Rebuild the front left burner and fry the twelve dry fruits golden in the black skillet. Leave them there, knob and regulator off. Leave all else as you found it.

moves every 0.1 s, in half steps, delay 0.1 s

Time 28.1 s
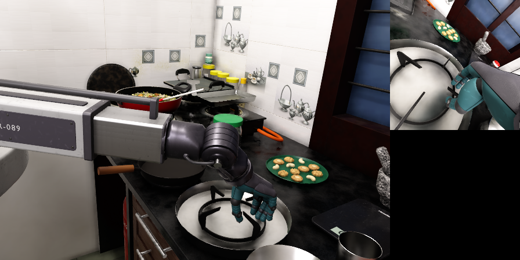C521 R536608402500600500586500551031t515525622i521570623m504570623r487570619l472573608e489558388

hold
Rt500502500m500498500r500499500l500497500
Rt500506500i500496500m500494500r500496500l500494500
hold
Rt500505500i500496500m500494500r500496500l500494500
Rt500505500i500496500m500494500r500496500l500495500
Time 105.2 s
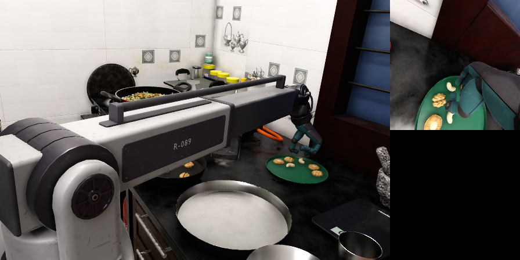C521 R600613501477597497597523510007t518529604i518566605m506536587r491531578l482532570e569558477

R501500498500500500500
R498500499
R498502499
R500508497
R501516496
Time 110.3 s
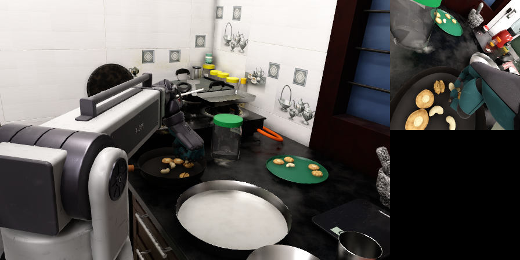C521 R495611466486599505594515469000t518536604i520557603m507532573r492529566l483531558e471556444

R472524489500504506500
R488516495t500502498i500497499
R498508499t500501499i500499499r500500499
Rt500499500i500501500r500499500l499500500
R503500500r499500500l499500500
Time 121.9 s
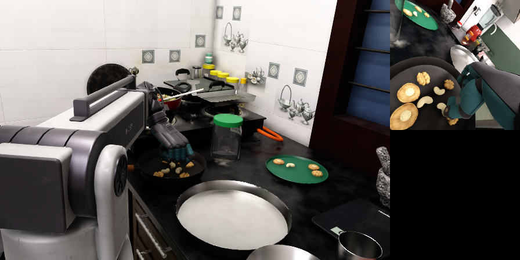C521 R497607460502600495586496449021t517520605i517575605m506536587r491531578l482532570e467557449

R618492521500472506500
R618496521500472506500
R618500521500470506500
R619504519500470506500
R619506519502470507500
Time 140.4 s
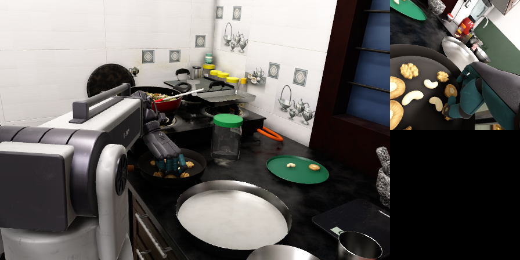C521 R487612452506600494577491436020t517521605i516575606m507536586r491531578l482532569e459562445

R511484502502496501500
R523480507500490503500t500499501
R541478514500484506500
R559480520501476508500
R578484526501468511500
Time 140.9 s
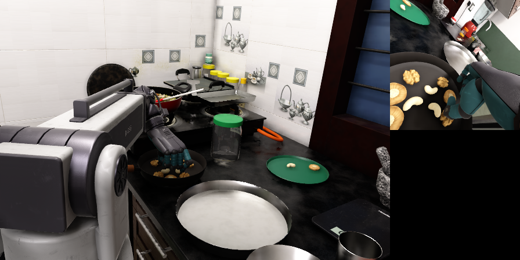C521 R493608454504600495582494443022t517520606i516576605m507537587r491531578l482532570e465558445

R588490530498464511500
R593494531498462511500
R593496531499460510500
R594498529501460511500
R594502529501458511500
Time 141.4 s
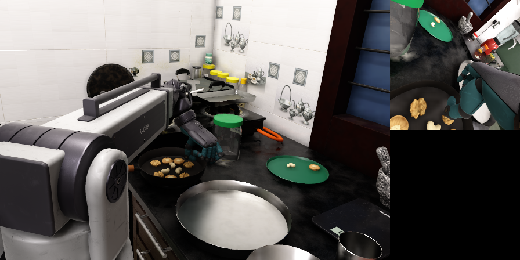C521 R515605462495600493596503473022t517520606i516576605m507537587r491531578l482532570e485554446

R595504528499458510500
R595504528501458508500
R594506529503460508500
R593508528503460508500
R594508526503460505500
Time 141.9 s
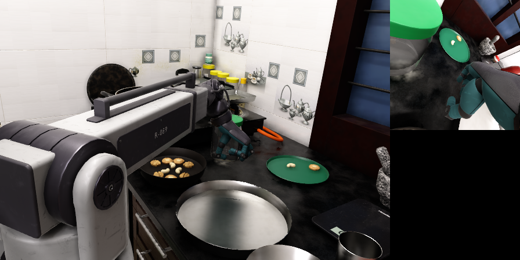C521 R539606470489599489599512510022t517520606i516576605m507537587r491531578l482532570e509553447

R594508526503460505500
R592510525506460505500
R592510525507460504500
R592510525507460501500
R592510525507460501500
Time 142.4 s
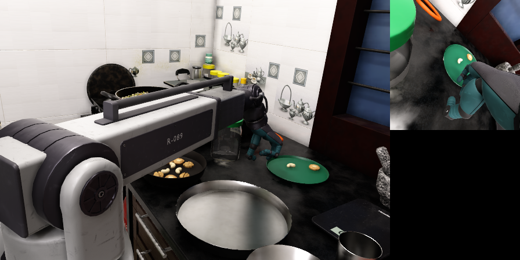C521 R563609477489599488588516545022t517520606i516576605m507537587r491531578l482532570e533555447

R591510524508462499500
R591510524510462498500
R588512524510464498500
R589512523510464498500
R589512523511464496500
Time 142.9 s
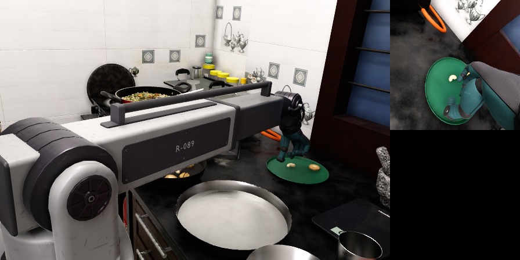C521 R586611484493599491568512573022t517520606i516576605m507537587r491531578l482532570e559558448

R587510523511464496500
R578510520510468495500
R566508516508474497500
R548506512505482497500
R530504508504488498500
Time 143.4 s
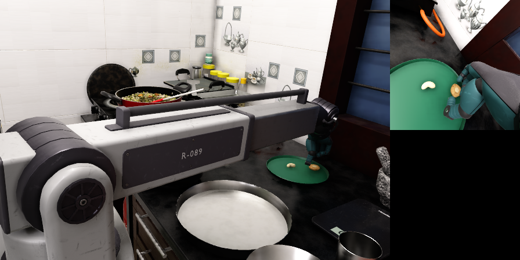C521 R607614490498600497543504590022t517520606i516576605m507537587r491531578l482532570e580562449

R514502502
hold
hold
hold
R504508498
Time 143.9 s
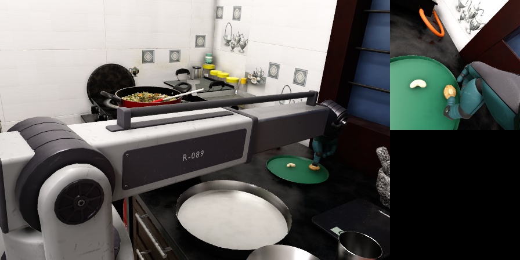C521 R608614490499600498541503591022t517520606i516576605m507537587r491531578l482532570e582562448

R507518498501500498500
R508526497
R508528497
R505524497
R501516498
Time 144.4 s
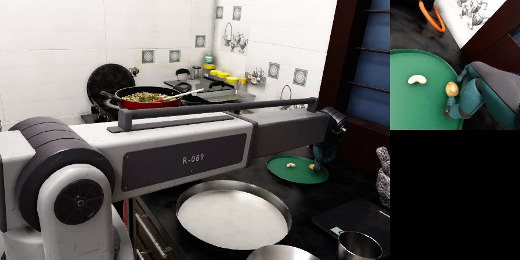C521 R610620490499600498541502591021t517520606i517576604m507537587r491531578l482532570e583568448

Ri500501501
hold
Rt500502499i500499501
Rt500505498i500496501
Ri500495500
Rt501504499i501495500
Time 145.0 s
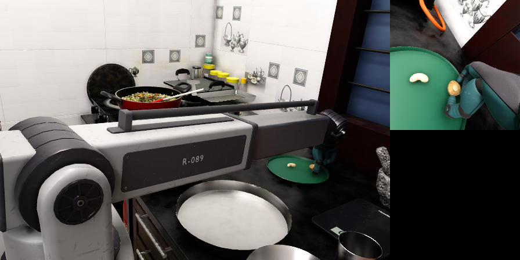C521 R610621490500600498541502591016t517524604i517573605m507537587r491531578l482532570e583568448

Rt501503500i501495500
Rt500500499i500499500r500500499
Rt499502499i500497499m500498497r500499497l501499498
Rt500503499m500498496r500499496l501499496
Rt501504499i501495499m500498496r500499496l502499496
Rm500498496r500499496l502499496
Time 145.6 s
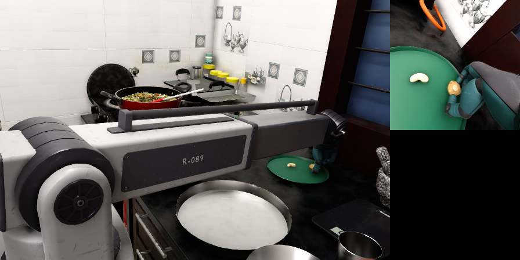C521 R610621490500600498541502591013t517524604i517570605m507535583r492530575l483531566e583568448

Rt500504499m500498496r500499496l501499496
Rm500499496r500499496l501499496
Rm500499496r500499496
R501500498m500499496r500499496l500500498
R501494498
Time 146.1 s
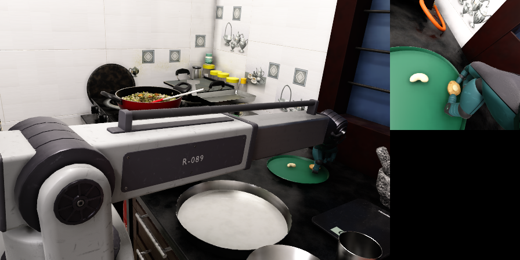C521 R610621490500600498541502591012t517525604i518570605m507532576r492528570l483530560e583568448

R501486498m500500497r500500496l500501499
R493476496500498500500
R481468494499496502500
R458464490494490500500m500500498r500500497
R434466484493484499500
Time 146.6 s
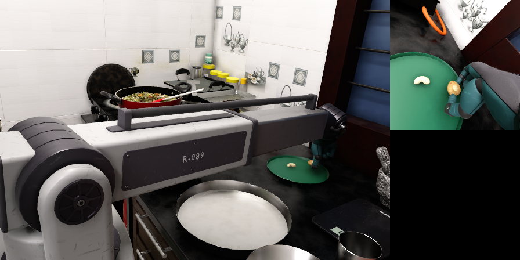C521 R605614489500600497538503592012t517525604i518570605m507533574r492529567l483531559e579562447

R407472479490476499500
R388480476489472501500
R381482472487470502500
R376482471487468502500
R378480470489468501500
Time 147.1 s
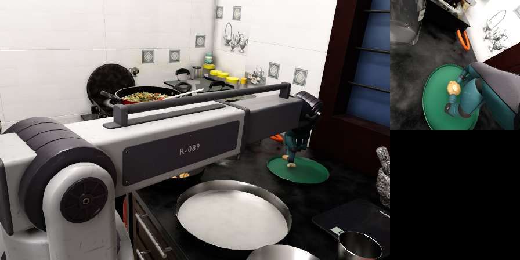C521 R577609482503599487515513598012t517525604i518570605m507533573r492529566l483531559e557555443

R376478471489468501500
R378476470489468501500
R378476473490468502500
R376480471490468502500
R378484473490468502500
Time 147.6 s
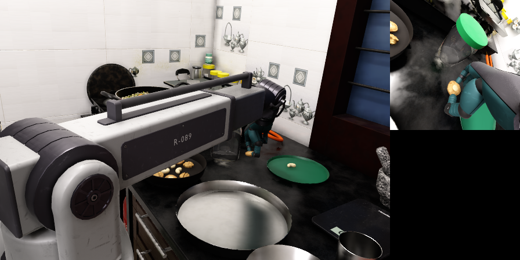C521 R544603474509597479486522597012t517525604i518570605m507533573r492529566l483531559e532549439

R376492474489466504500
R378500475487466502500
R382512476487468502500
R389522477489472504500
R411530480490476502500
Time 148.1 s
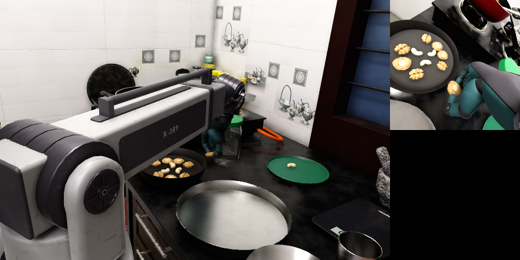C521 R510605467516595473458532585012t517525604i518570605m507533573r492529566l483531559e508549437

R437532484493482502500
R463530491495490503500
R484524497497496503500t500503499i500497499l501500500
R496512499t500501500i500499500r500500499l501500500
R501504498t500499500i500501500r500500501l500500501
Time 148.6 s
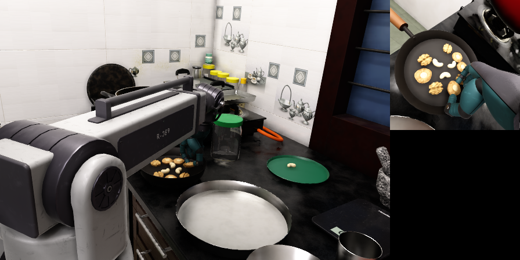C521 R503611465517594471452534581012t517525604i517570606m507533573r492529566l483531558e500554436

Rr500500501l500500501
Rt500499500i500501500r500500499
Rt500498500i500502500m500500503r500500502l500500502
Rt499497501i499504500m500502508r499502505l500500506
Rm500502509r499501506l500500505
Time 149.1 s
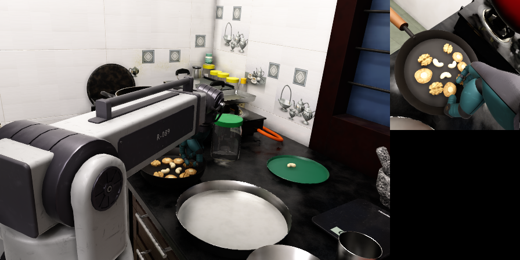C521 R503611465517594471452534581016t517522605i517573606m507533576r492529570l483531561e501554436

Rt500498501m500503509r499502506
Rt500499500m499502506r500501503l500500505
Rm499502504r500501504l500502506
Rl500501503
Rl500501502
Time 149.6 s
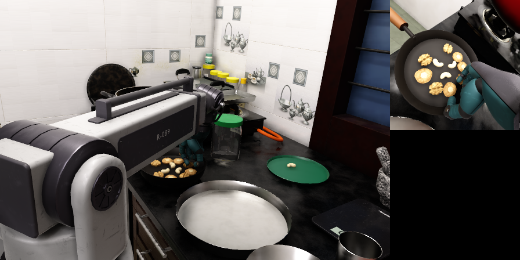C521 R503611465517594471452534581020t516521605i516575606m506536586r491531578l482532570e501554436

Rm500500501l500501502
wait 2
R503496500
R504490501t500501499i500498499l500500501
R513482503502500501500t501504499i501495500
R527476505503500503500t501505499
R550474509506500505500i501495500
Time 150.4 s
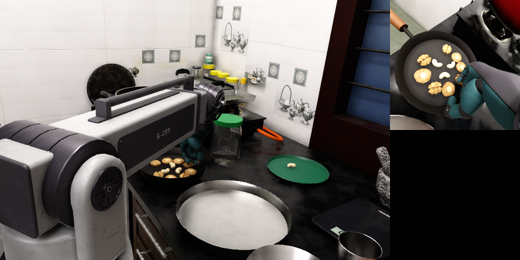C521 R506608466516595472452533581015t517524604i517572606m506536586r491531578l482532570e503552437

R573474516508502507500t500503500i500495500
R596482523509502508500t500502500
R614494528512504508500t500502500
R621504529512504508500t500499499i500498499
R622512530510504506500t500504498i501493497m500499498r500499497l501500498
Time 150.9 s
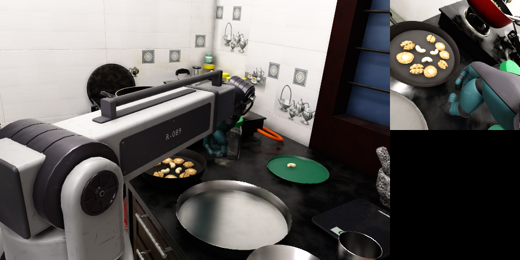C521 R527604471510597479452523585009t517527604i518567606m506536586r491531578l482532570e528550441

R623518533509504505500t500502500i500500499m500500501r500500499l500500501
R621520535510504504500t500502500i500498499m501500500r500500499l500500501
R620520539509504502500t500499501i499503501m500501501r500501501
R620520539510504501500
R617520539510504501500
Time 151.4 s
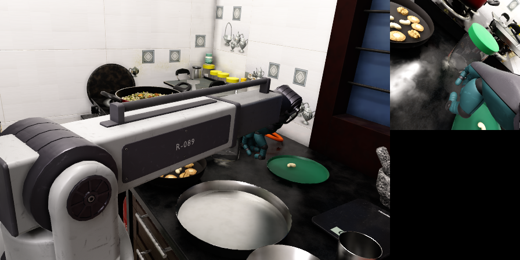C521 R562609483504599487454513588007t517529604i518566605m506536586r491532578l482532570e558556448

R615518539510504501500
R603516534508504499500
R587512528507504501500
R562508520506502500500
R539506513
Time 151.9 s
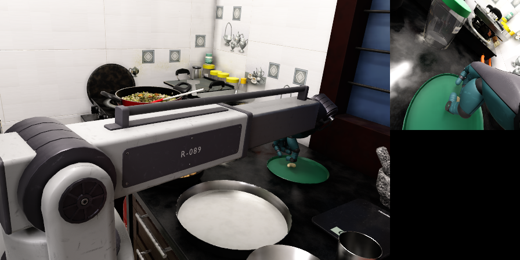C521 R585613491502600493457507590008t517528604i518566605m506536587r491532578l482532570e582561455

R517502505503500500500
R506500500
hold
R501500498
R501502498
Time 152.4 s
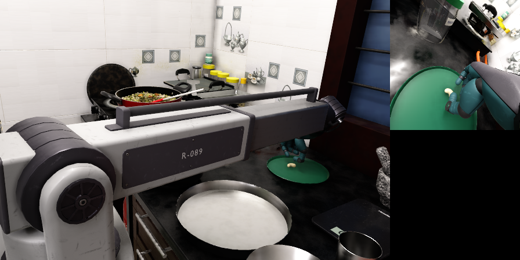C521 R589614492502600495457506590008t517528604i518566605m506536587r491532578l482532570e584561455

R504508498
R507518498
R508526499500502500500
R508530499
R507522498
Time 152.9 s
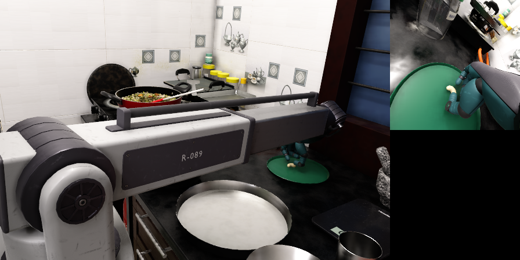C521 R590620492502600495457506590008t517528604i518566605m506536587r491532578l482532570e585566455

R504512498
R501506498
hold
hold
Rt500503500i500497500
Rt500505500i500496500
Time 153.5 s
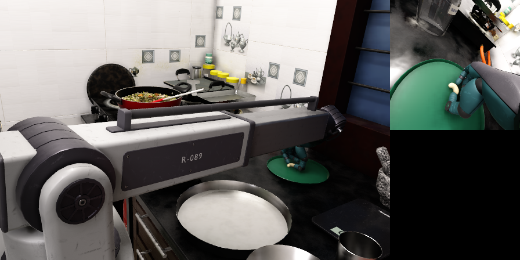C521 R590621492502600495457506590007t517529604i518566605m506536587r491532578l482532570e585568455

Ri500496500
Ri501495499
Rt501502500i501495499
Ri501495499
Rt500500499i500499500
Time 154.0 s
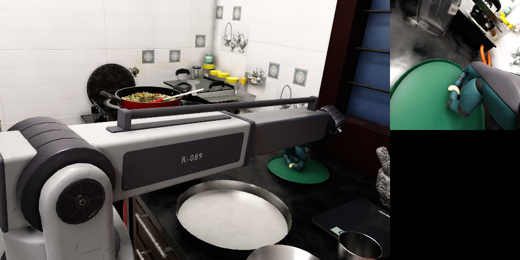C521 R590621492502600495457506590000t518534604i519559604m506536587r491532578l482532570e585568455

Rt500501498i500498499m500499499r500499498l501500499
Rt500503498i500497498m500498496r500499496l501499496
Rl502499496
Rt500504498i501496498m500498496r500499496l502499496
Rm500498496r500499496l501499496
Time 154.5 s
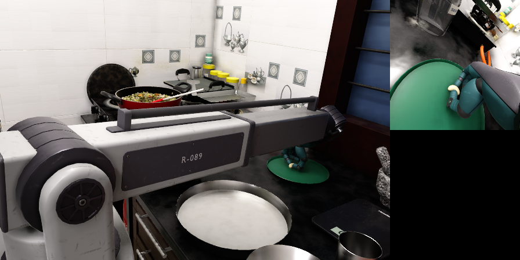C521 R590621492502600495457506590000t518535604i519558604m506534583r492531575l483531566e585568455

Rm500498496r500499496l501499496
Rm501499496r500499496
Rm501499496r500499496l501500498
R501496498
R501492498m500500497r500499496l500501499
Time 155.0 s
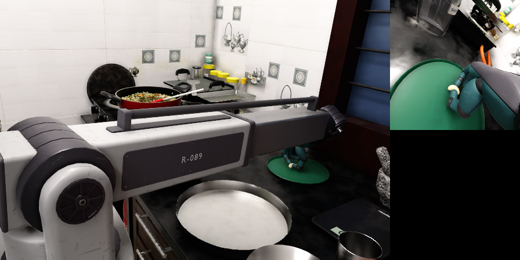C521 R590620492502600495457506590000t518535604i519558604m507532576r492529570l484530561e585567455

R497486497
R490480496500498500500
R473474492502494501500m500500498r500500497l500500499
R452470485504490501500
R426472475504486501500
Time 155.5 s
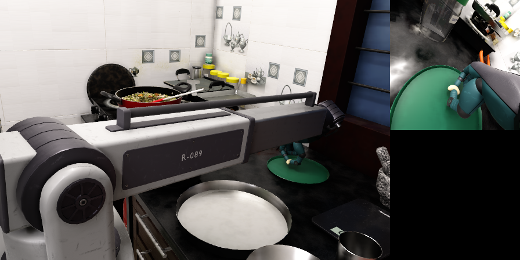C521 R583614490503600497453504588000t518535604i519558604m507532573r492529567l483531558e581563453

R403474468504482501500
R390478465505478504500
R384478462505476504500
R383480464505476504500
R380480464505478504500
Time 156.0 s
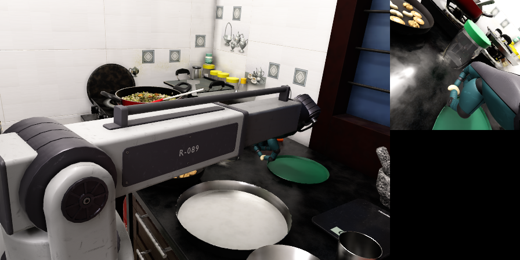C521 R556609482502600501438500578000t518535604i519558604m507532573r492529566l483531558e557559445

R380480467505478504500
R380482470505476504500
R379484474503474503500
R378488475503474503500
R379492477502476504500
